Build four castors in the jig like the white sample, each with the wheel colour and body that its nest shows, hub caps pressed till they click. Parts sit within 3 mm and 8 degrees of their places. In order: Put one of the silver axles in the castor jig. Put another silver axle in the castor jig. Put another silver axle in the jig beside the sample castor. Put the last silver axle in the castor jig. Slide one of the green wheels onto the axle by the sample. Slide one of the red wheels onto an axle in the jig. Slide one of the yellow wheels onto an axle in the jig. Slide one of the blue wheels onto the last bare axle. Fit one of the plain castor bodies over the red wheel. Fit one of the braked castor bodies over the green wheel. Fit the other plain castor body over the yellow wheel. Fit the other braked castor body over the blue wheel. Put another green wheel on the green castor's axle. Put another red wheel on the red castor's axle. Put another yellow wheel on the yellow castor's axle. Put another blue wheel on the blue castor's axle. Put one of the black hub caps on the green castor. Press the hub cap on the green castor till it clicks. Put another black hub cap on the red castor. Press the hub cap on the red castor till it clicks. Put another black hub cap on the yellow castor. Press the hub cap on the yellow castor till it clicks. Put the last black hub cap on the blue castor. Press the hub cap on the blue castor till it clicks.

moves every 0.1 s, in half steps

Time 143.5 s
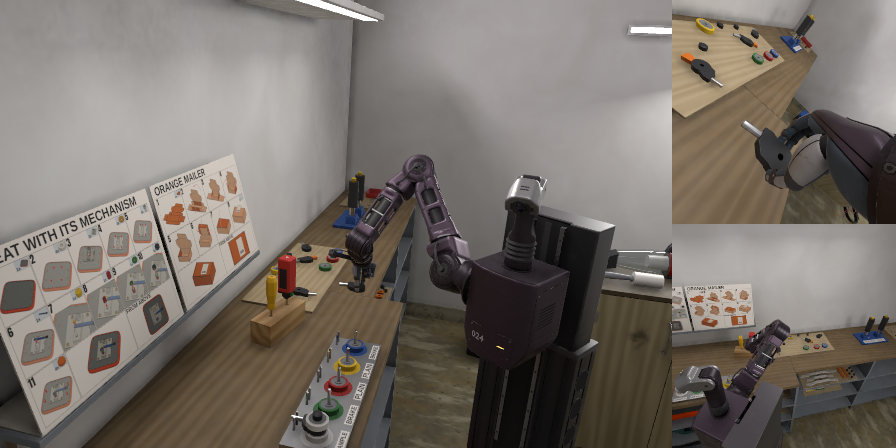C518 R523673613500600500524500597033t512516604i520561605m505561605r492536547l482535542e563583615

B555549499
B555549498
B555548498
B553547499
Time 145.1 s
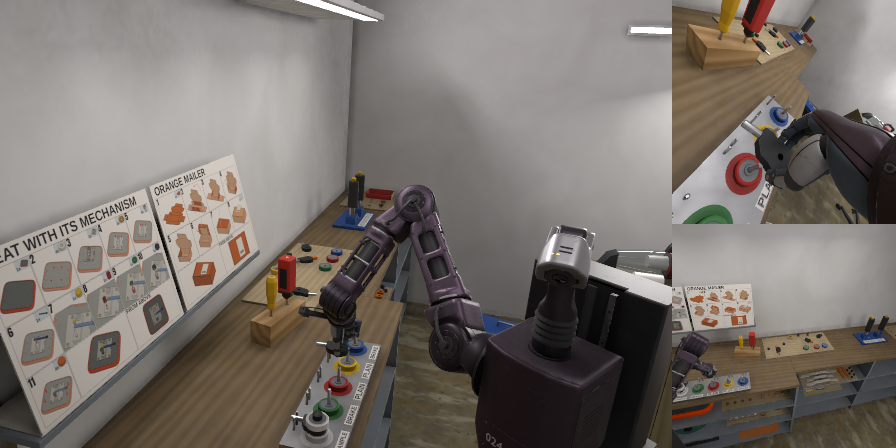C518 R510673529500600500525500597033t512516604i520561605m505561605r492536547l482535542e548583527

hold
hold
hold
hold
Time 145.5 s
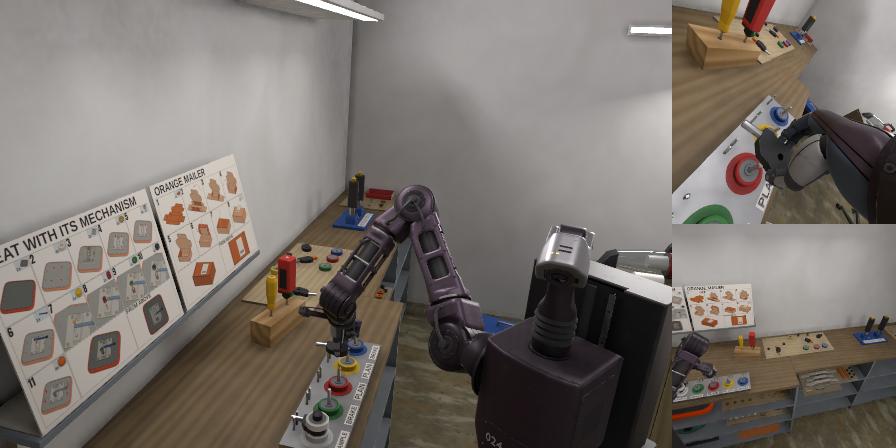C518 R510673529500600500525500597033t512516604i520561605m505561605r492536547l482535542e548583526

hold
hold
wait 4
R500508500500506500500
R499520503500512500500e474502493
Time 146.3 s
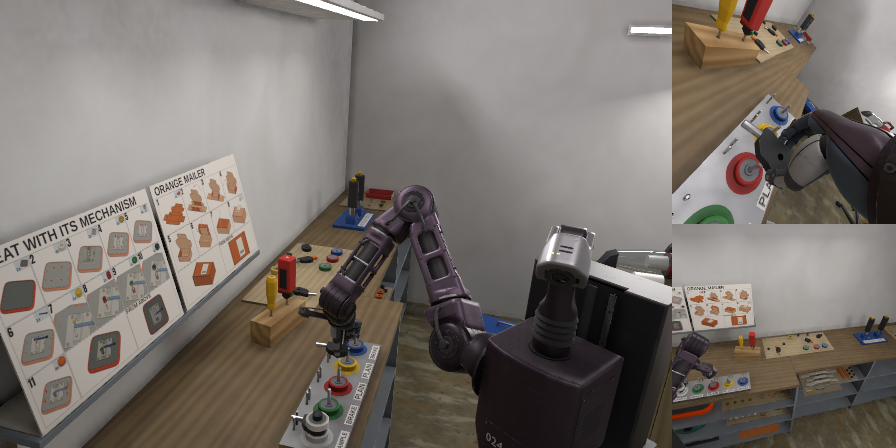C518 R510674529500600500528500596033t512516604i520561605m505561605r492536547l482535542e548583526

R499528503e464500486
R500530500e468506494
R501530497e475514503
R501528497
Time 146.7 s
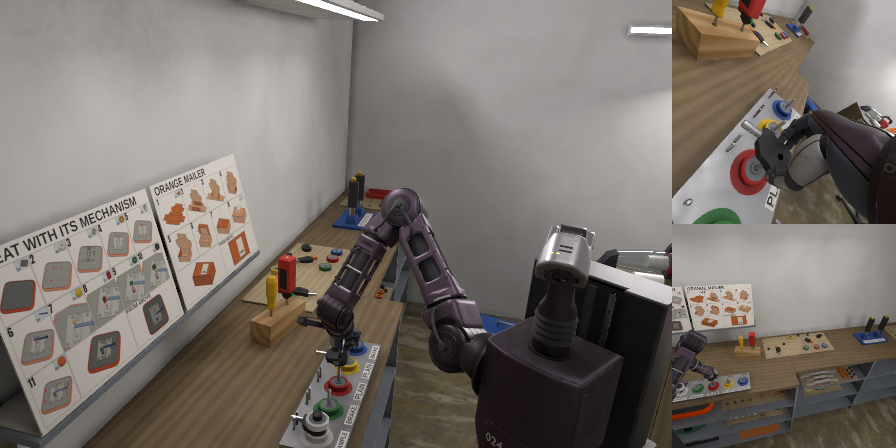C518 R510680530500600500530500595033t512516604i520561605m505561605r492536547l482535542e541584525

R499522498
R499516498
R501512497
R502510499
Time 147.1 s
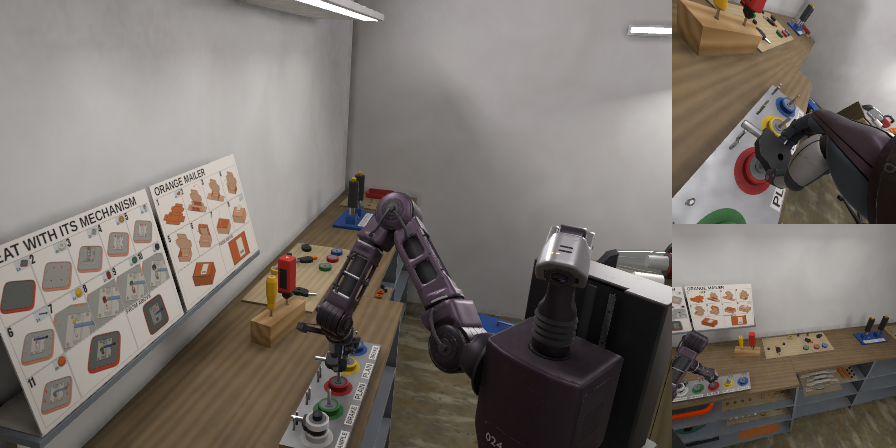C518 R509684530500600500531500595033t512516604i520561605m505561605r492536547l482535542e539587526

R502508499
R499506498
hold
hold
